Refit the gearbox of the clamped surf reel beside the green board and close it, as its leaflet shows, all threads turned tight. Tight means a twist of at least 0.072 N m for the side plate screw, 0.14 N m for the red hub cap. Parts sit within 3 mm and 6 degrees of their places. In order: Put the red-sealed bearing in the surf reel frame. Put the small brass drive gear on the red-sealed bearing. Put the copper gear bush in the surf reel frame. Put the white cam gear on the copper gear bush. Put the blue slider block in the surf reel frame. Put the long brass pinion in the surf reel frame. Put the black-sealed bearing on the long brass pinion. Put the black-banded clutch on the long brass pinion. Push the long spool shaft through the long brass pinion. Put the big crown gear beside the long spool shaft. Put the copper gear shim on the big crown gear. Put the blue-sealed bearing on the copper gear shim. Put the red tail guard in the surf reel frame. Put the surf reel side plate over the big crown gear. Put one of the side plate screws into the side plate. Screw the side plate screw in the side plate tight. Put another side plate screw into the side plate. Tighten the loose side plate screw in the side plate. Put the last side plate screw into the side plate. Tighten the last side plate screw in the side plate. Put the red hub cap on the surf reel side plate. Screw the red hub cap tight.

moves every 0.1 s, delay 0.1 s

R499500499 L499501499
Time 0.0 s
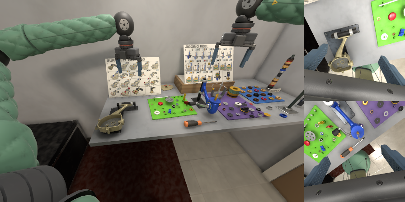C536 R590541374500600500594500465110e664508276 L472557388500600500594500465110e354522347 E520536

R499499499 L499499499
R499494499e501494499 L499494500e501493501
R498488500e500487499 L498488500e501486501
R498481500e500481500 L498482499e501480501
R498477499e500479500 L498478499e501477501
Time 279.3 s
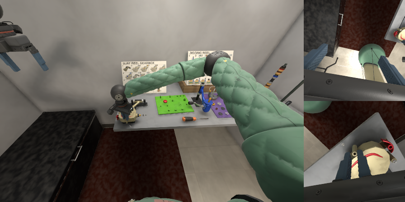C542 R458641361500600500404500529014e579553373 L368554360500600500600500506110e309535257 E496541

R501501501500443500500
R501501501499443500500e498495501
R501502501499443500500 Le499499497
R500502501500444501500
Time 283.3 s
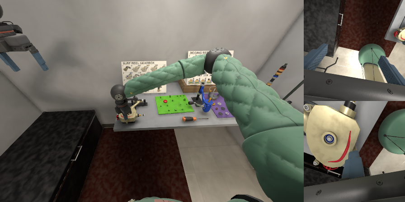C542 R458641361500600500558500419000e578550372 L368554360500600500600500506110e309535257 E496541

R501502501500557500500
R500501501500556500500
R501501501500556500500
R501501501500558500500e498500501
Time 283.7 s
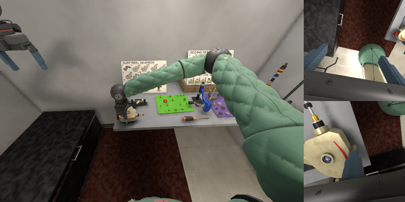C542 R458640361500600500481500402000e578550372 L368553360500600500600500506110e310535257 E496541

R501501501500557500500
R501502501500557500500e497499500
R501505500500556500500
R500501501500556500500
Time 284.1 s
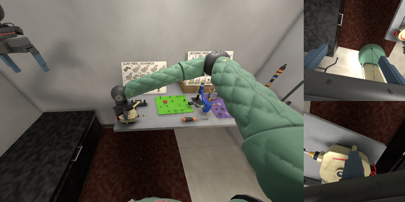C542 R458642361500600500416500447000e578551373 L368554360500600500600500506110e309534257 E496541

R501499501500557500500
R502502501500557500500e498500500
R501502501500556500500 Le498500494
R500502501500557500500
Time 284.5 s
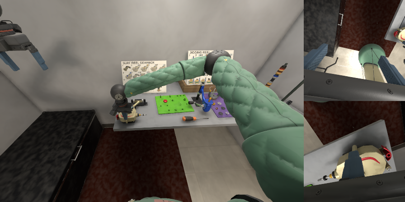C542 R458640361500600500403500523000e579552372 L368553360500600500600500506110e309534257 E496541

R500501501500558500500
R501503501500556500500
R501501502500536500514
R501501501500494500500
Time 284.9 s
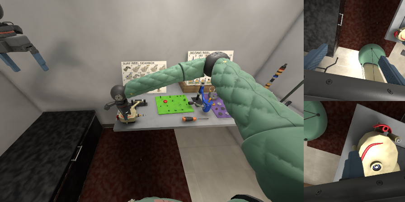C542 R458642361500600500449500586000e579554373 L368555360500600500600500506110e309535257 E496541

R501501501500460500500e497494500
R501501501500445500500
R501501501499443500500
R501501501499443500500e497494500
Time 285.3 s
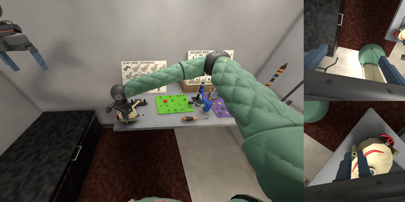C542 R458641361500600500412500548014e579553373 L368554360500600500600500506110e310535257 E496541

R501502501500443501500
R500502501500444501500
R501502501500444500500
R501502501500443500500e495494500
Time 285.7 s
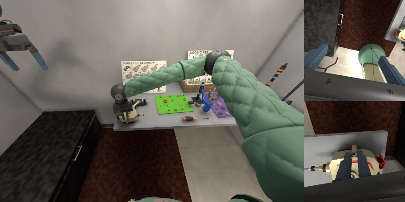C542 R458641361500600500405500468014e579552372 L368554360500600500600500506110e310535257 E496541

R501502501500444500500
R501501501500444500500
R501501501500444500500
R501501501500443500500e497495500
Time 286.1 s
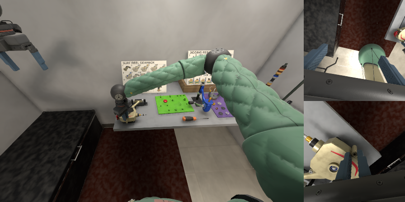C542 R459641361500600500457500410014e579550372 L368553360500600500600500506110e310535257 E496541

R500501501500443500500
R500501501500443500500
R501502501499444500500e497495500
R501501501499444500500
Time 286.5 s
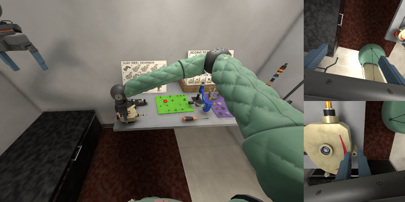C542 R458641361500600500536500407014e578550372 L368554360500600500600500506110e310535257 E496541

R500501501500444500500
R501502501500442500500
R501502501500443500500e497496500
R501501501499443500500
